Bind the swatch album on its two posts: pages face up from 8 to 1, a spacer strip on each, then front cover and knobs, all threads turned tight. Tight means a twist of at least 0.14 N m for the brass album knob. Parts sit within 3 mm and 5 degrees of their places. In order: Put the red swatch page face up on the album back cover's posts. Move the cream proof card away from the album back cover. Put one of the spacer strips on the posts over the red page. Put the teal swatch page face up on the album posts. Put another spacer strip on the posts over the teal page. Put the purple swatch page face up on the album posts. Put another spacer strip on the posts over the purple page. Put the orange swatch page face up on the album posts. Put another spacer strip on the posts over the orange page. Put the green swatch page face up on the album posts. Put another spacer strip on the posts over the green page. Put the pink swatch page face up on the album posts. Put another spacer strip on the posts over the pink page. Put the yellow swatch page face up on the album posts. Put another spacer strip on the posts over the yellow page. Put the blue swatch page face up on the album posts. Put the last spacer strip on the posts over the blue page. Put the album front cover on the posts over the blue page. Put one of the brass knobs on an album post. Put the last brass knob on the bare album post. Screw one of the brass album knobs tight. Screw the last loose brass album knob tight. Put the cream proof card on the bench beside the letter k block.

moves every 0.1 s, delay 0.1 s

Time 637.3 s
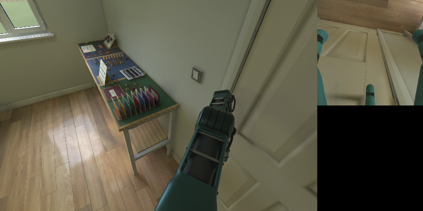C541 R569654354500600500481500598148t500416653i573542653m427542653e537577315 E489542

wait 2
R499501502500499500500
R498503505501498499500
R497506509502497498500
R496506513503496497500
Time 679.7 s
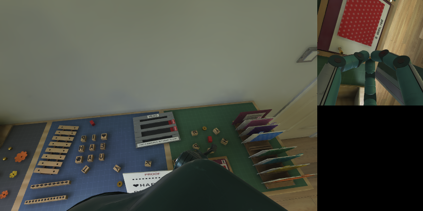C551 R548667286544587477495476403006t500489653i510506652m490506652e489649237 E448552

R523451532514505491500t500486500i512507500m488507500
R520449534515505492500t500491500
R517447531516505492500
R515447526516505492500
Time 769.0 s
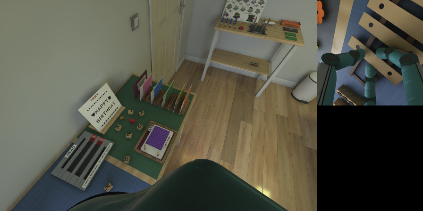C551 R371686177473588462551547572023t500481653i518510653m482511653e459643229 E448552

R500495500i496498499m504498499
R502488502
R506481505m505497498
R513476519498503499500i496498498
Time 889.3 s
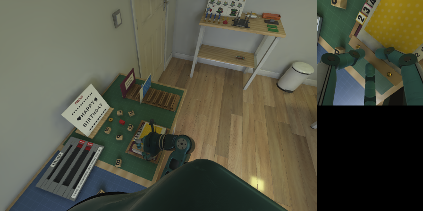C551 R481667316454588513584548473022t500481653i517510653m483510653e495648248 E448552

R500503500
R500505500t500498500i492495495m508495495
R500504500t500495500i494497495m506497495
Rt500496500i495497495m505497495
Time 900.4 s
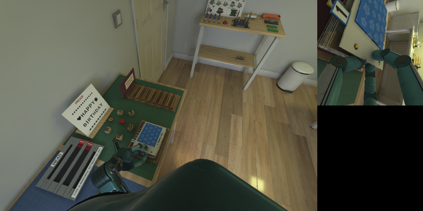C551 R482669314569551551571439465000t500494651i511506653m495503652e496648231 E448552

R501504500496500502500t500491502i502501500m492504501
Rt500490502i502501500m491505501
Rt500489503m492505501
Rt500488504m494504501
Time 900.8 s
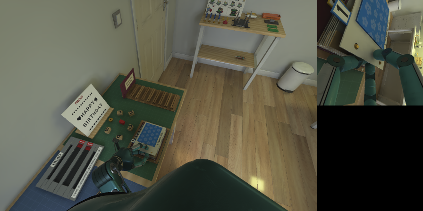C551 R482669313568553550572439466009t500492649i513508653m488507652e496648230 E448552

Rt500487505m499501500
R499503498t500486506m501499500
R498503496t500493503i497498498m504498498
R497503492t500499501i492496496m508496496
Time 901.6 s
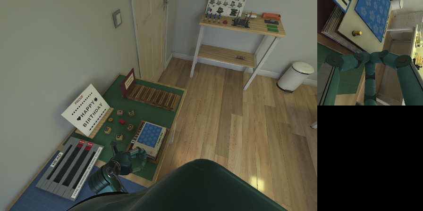C552 R481668308568554549572439467000t500491649i507504649m493504648e498648229 E448552

R498489496t500491503i510506503m491505504
Rt500493502
hold
Rm498501501
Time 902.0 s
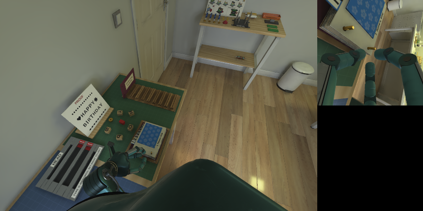C552 R480664306568554549572439467020t500481652i516509652m485509652e497648230 E448552

R487501491497497502500t500495500i504503500m495503500
R465503477493491507500t500495500m495503500
R448504466489487511500
R442503461488485512500
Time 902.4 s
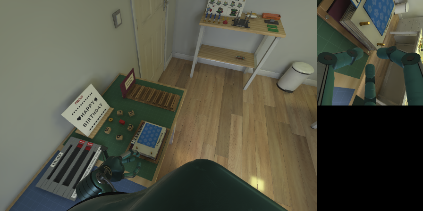C552 R470665300561561551578442477029t500477652i520511652m480511652e497648232 E448552

R442502459487485511500
R443502458487485511500
R443502458487486511500
R444502458487486511500
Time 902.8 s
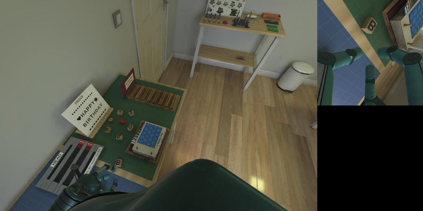C552 R446666283539578549588453504031t500476652i521512652m479512652e493649237 E448552

R444501457486486510500
R445500456486486510500
R446500455486486509500
R446500455486486509500
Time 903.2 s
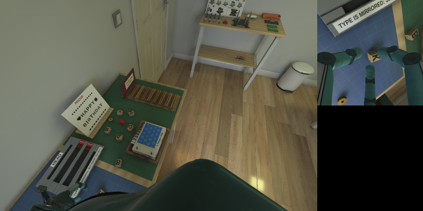C552 R423667264518590539590469530031t500476652i521512652m479512652e482648239 E448552

R446499454486486508500
R446498454486486508500
R446498454485486508500
R446498453485486508500
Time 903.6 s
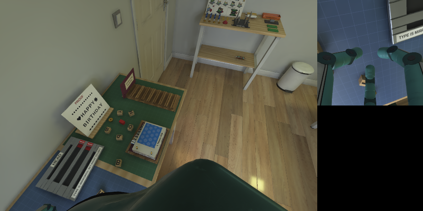C551 R400666245502597524584485552031t500476652i521512652m479512652e469646239 E448552

R447498453485487508500
R447498453485487508500
R448498453485486508500
R448498452485486509500
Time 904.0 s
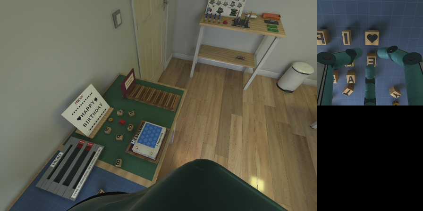C551 R379666224491600503573505568031t500476652i521512652m479512652e456642237 E448552

R448499452484487509500
R448500451484487508500
R451502451484488508500
R453505451484489509500
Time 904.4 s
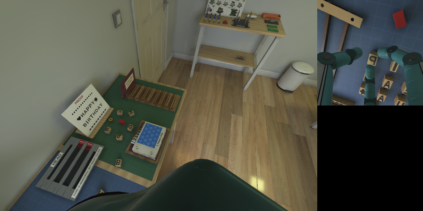C552 R357666203483596479557527577031t500476652i521512652m479512652e443635234 E448552

R461506459486491509500
R474505473490494507500
R487504486494497504500
R495502495
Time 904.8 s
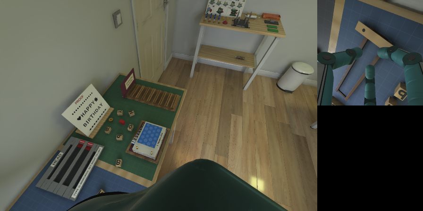C551 R344668187478589461545545577031t500476652i521512652m479512652e431625231 E448552

hold
hold
hold
R493507499503500506500
R488514498506500511500
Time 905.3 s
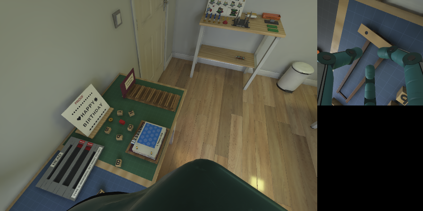C551 R343668186477589460544547577031t500476652i521512652m479512652e430624231 E448552

R487517498506500510500
R489516498504500507500
R493514498
R497511497
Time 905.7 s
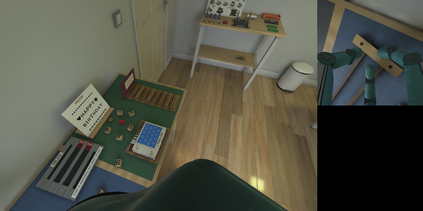C551 R338674186466587466538546580031t500476652i521512652m479512652e429623229 E448552

R502506497498500498500
R505501496497500495500
R507499496496500493500
R507497496496500492500
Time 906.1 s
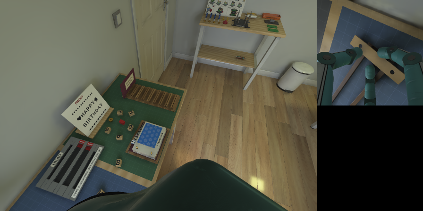C551 R338677184468588464539547579031t500476652i521512652m479512652e428622229 E448552

R507498497496500493500
R505499497497500495500
R502500499
R499500501
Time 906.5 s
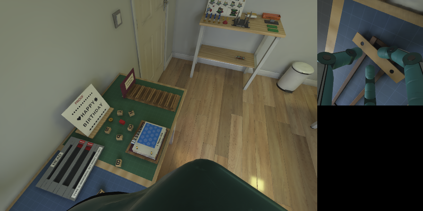C551 R341677183476588460543547577031t500476652i521512652m479512652e427621229 E448552

R498502502
R499504501
R500505500
R500504500
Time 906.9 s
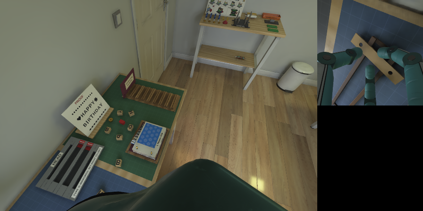C551 R341677183477588459544547577031t500476652i521512652m479512652e426619229 E448552

hold
hold
R500500500t500503500i499499500m502499500
Rt500505500i497498500m504498500
hold
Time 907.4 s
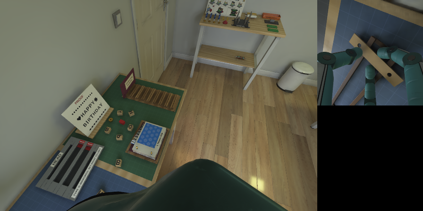C551 R341678183477588459544547577031t500476652i520512652m479512652e425619229 E448552

Rt500501500i499499500m501499500
Rt500502498i497498498m504498498
Rt500503499i496498498m505497498
Rt500504499i495497498
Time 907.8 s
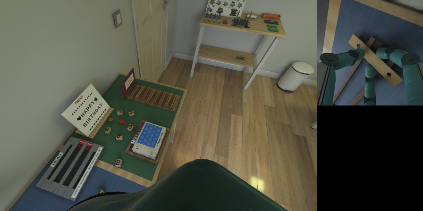C551 R341678183477588459544547577025t500480652i518511652m482511652e425619229 E448552

Rm505497498
hold
hold
hold
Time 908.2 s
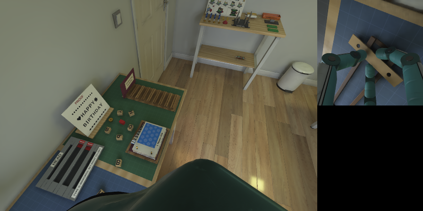C551 R341678183477588459544547577021t500484651i518510652m483510652e425619229 E448552

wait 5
R501496500
R502491501
R506484502
R512478506499501500500
R522478520498504500500
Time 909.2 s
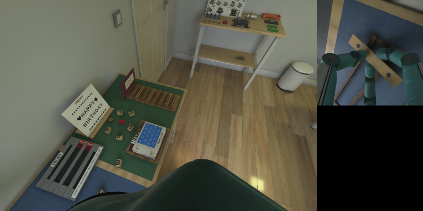C551 R342675183476588459544547577021t500484651i518510652m483510652e428622229 E448552

R530480534496506500500
R537483544496508500500
R543486552496510499500
R547490555497511499500
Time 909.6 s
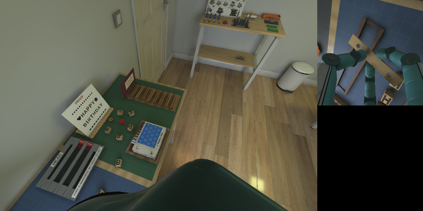C551 R353666196473586458549550571021t500484651i518510652m483510652e443635236 E448552

R549492556498511499500
R549492556498512499500
R550493556499512499500
R550494554500513499500
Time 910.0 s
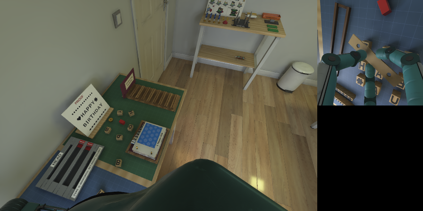C551 R373662219466585460561552560021t500484651i518510652m483510652e464645242 E448552

R551494553500514498500
R552494552501514498500
R553494552502515498500
R553494552502516498500
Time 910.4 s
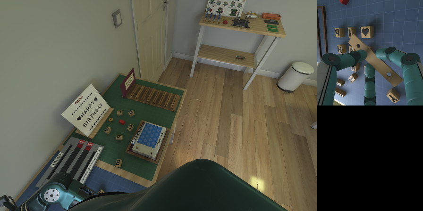C552 R394659242460585467572552546021t500484651i518510652m483510652e482648242 E448552

R554494551502517497500
R554495550503517497500
R555495549503518497500
R556496549503519498500
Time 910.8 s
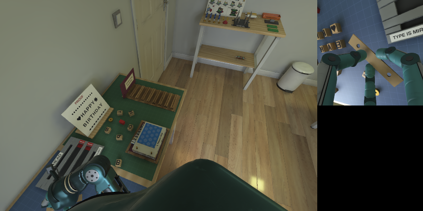C552 R416657263456587479582549529021t500484651i518510652m483510652e491649236 E448552

R556497549503519498500
R557499549503519498500
R557501549503518498500
R558503548502518499500
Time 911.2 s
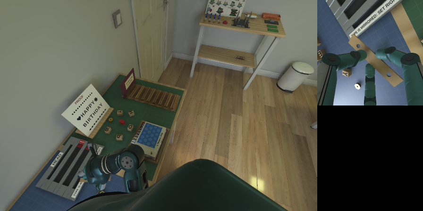C551 R439655284454589495588547507021t500484651i518510652m483510652e490649234 E448552

R559504546502518499500
R561507544502518500500
R562510541501518501500
R553512532500515501500
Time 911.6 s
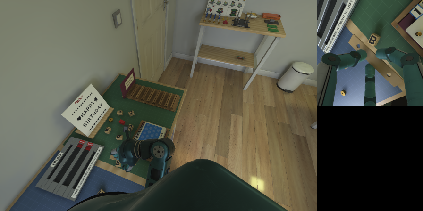C552 R463657303454588509587547485021t500484651i518510652m483510652e490649241 E448552

R536511520500510500500
R518508510500505500500
hold
R501500501
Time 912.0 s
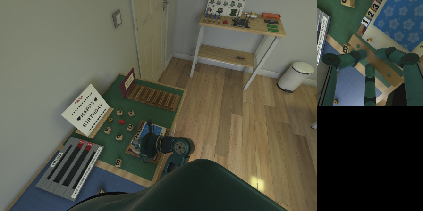C552 R479661312454588515583548471021t500484651i518510652m483510652e493648245 E448552

hold
hold
R501501502
R503504506500496500500
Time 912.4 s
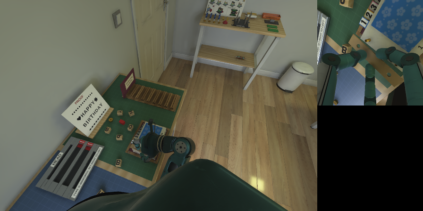C552 R480661312455588515583548471021t500484651i518510652m483510652e494648246 E448552

R504508510499493500500
R503508509
R502506504
R501504500
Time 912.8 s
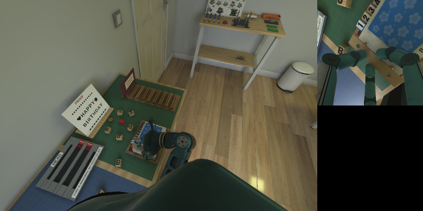C552 R481664315454588512584548476021t500484651i518510652m483510652e496648250 E448552

R500504499
R500506499
R500508500
hold
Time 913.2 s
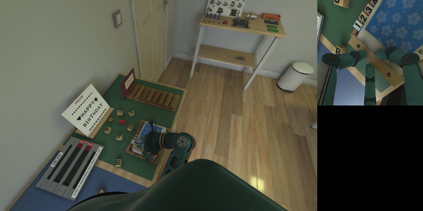C551 R481666316454588512584548476021t500484651i518510652m483510652e495648250 E448552

hold
hold
R499501500500499499500
R499502501499499498500
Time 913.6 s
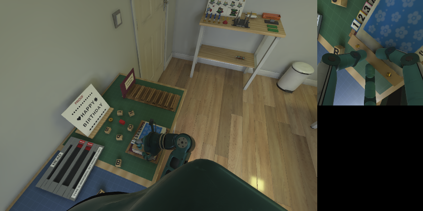C551 R481667315454588512584548476021t500484651i517510652m483510652e495648249 E448552

R500501501499500498500t500498500i497498499m503498499
Rt500495501i501500500m499500500
R500500500t500493501i503501500m498501500
Ri503502501m498501500
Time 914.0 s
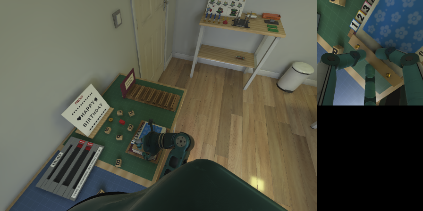C551 R481668316456589511586546476023t500482651i517510652m482510652e495648249 E448552

Rm498501500
Rt500496500i503502500m497502500
R501500499i503502500
R503500499
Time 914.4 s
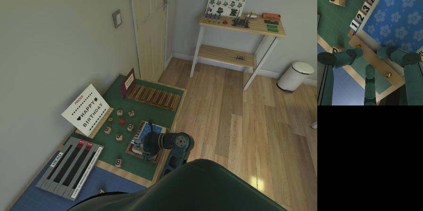C552 R481668316456589511586546476030t500477652i520511652m479512652e495648249 E448552

R504498499i503502501
R504495500
R504488499i501500500
R505482499
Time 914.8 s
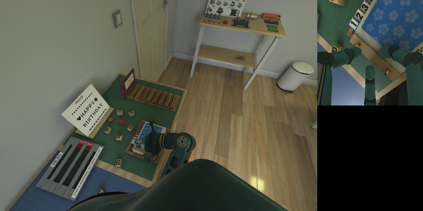C551 R482667315456589511586546476036t500474652i523513653m478513652e496648250 E448552

R503486499i499499500
hold
hold
hold
